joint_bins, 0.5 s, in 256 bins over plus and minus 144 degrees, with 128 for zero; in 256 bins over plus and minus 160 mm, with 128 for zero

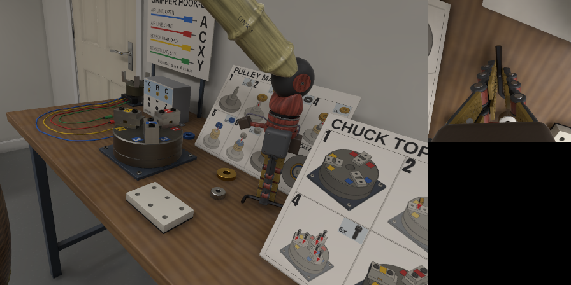R joints 57 44 24 61 0 51 34, 434 -612 36, 0 0 -100, -100 1 0, 8. Torso joints 253. Camera -149 -656 408, 87 28 -41, 35 -93 11

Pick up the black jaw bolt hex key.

126 120 126 131 128 135 125 0 128
